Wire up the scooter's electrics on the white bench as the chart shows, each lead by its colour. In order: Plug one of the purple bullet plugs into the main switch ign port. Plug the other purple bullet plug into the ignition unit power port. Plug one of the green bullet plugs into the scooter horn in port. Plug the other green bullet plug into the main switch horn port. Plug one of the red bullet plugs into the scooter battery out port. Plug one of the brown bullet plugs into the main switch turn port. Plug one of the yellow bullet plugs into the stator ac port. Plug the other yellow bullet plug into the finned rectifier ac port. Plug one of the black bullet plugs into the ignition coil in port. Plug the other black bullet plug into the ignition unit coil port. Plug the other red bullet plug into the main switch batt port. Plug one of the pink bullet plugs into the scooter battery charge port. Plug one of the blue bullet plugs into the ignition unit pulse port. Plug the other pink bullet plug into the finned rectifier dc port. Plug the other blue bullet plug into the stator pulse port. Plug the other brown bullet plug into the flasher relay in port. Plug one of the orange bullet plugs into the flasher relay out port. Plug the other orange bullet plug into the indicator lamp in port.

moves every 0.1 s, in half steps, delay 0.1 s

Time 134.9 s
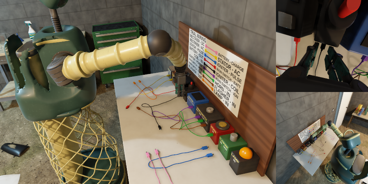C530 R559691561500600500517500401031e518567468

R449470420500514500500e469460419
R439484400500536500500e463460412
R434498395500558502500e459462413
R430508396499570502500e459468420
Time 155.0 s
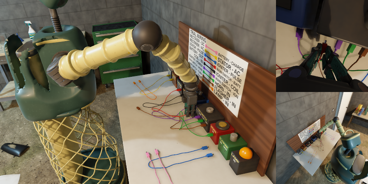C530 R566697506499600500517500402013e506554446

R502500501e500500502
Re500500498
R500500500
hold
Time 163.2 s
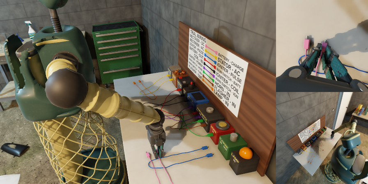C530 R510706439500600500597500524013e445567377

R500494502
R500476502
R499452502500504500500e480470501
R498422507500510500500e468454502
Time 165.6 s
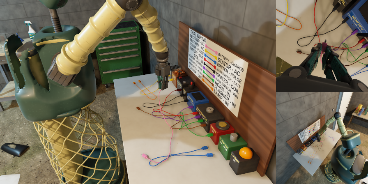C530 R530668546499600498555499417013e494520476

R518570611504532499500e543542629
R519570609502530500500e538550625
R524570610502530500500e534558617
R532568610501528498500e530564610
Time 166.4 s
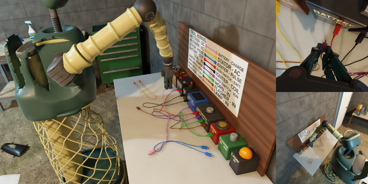C530 R545693589499600499519499402013e508545520

R539518533
R524508514
R510504506501500498500
R503502503
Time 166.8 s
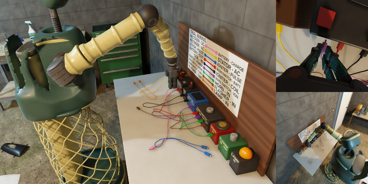C530 R551696593500600500517500402013e510550523

hold
hold
R500500500
hold
hold
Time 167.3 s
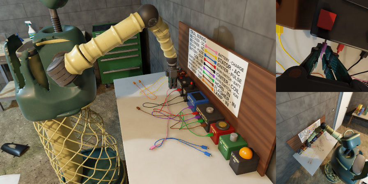C530 R551696594500600500517500402013e510550523

R500500502
R503498503e506506492
R505498505e506508492
R509498504e503506497
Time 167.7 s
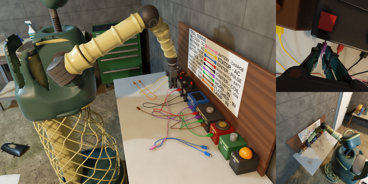C530 R552696594500600500517500402013e511551522

R509500504e502506500
R511498503e502504500
R511500501
R513498503
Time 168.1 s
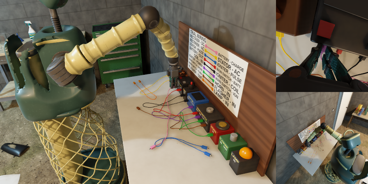C530 R554696595500600500517500402013e511552522

R515498502
R517498502
R519498503
R519498503
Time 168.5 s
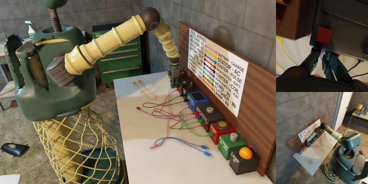C530 R555696595499600499517500402013e512554522

R500500500500500500500
R500500500501500498500
hold
hold
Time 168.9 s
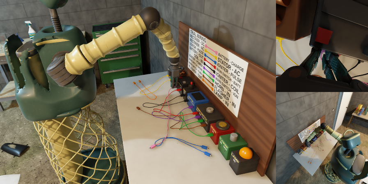C530 R555696595499600500517500402013e512553522

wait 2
R500498500
R498498499
R496498499
hold
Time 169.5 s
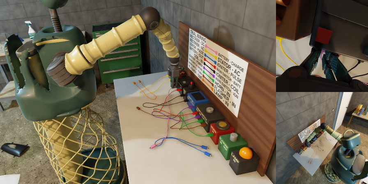C530 R555696595500600500518500402013e512553522

hold
R498498500500500500500
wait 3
R500500500
hold
hold
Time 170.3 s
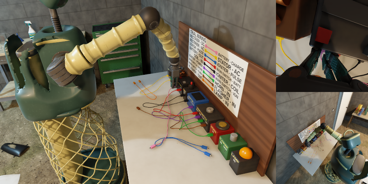C530 R555696595500600500518500402013e512553522

hold
R500500500500500500517
hold
hold
hold
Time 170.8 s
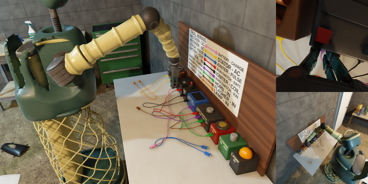C530 R555696595500600500518500402030e512553522

R498494499
R493478496
R483462484500502500504
R467458453
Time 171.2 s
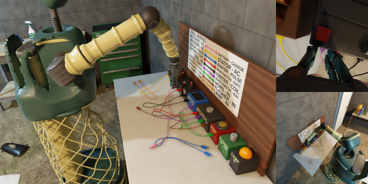C530 R555693594500600500517500402030e510548520

R457466420500500500500e479436443
R465476393e485446425
R481488377e490458414
R500496372e495474406
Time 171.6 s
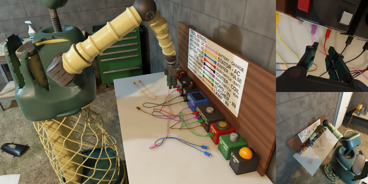C530 R547686575500600501517500401034e506536506

R516498370e498486402
R522500368498498500500e499494399
R525500372e498498402
R525502372e494502403
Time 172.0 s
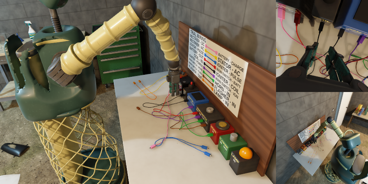C530 R550686547500600501518500402034e505534483

R525502372e490504404
R526500374e486506404
R526500374e482508404
R525500372e480510404
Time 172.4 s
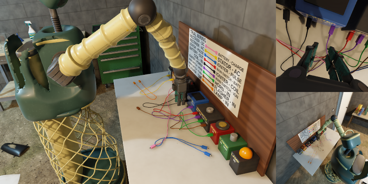C530 R555686519500600500518500402034e502535461

R526500374e476514407
R524500374498498500500e475516409
R526502374e472520412
R526500374e470520415
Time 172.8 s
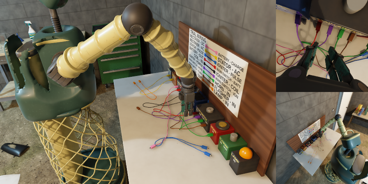C530 R561686490500600500519500402034e496539440

R524500374e467522418
R526500374e466524422
R524504376e470530429
R523510389e475530440
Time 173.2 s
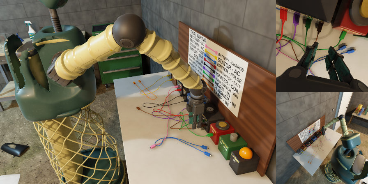C530 R566687462500600500519500402034e488546422

R520522406
R511536439
R505540472500498498500
R502526491
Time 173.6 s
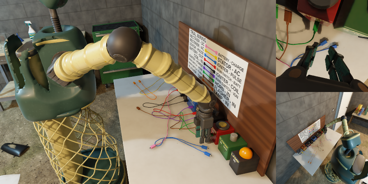C530 R569693444499600500519501402034e487553415

R500512500
hold
R499500504
hold
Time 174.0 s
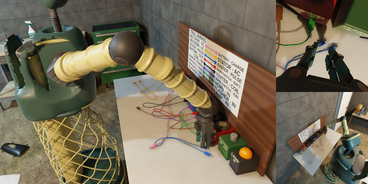C530 R570696444500600500520500402034e488554415

hold
R500500500500500500489
R499502502500508500500
R497504505500520500500
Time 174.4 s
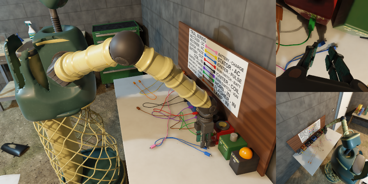C530 R570696444500600500517500402023e488554416

R498506507498528500500e510496514
R500508508498530500500
R500510508500530500500
R498510507500530500500
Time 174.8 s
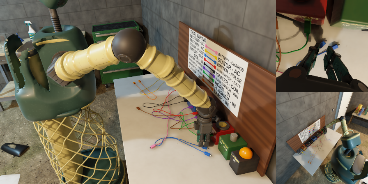C530 R570698445500600500495500400023e491553420

R496508507500530500500
R498506507500530500500
R498508507500530500500
R498508507500530500500
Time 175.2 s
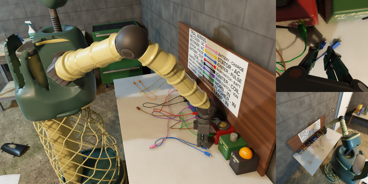C530 R569700446500600500472500404023e494551424

R498508507500530500500
R498508507500530500500e508500515
R500508506500526500500
R499508504
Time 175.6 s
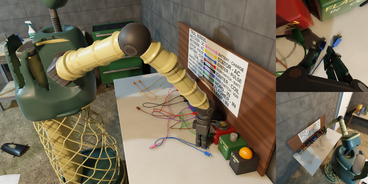C530 R569702448500600500452500412023e496551428

R500510502
R498510500
R498510500
R499508502
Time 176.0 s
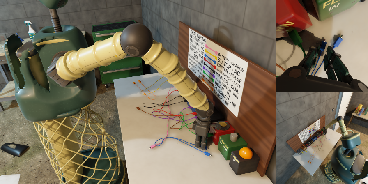C530 R569705448500600500451500413023e497552429

hold
hold
R500498500
hold
R500500500500500500477
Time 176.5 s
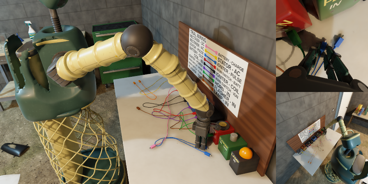C530 R569705448500600500451500413023e497552429

hold
hold
hold
R499488502
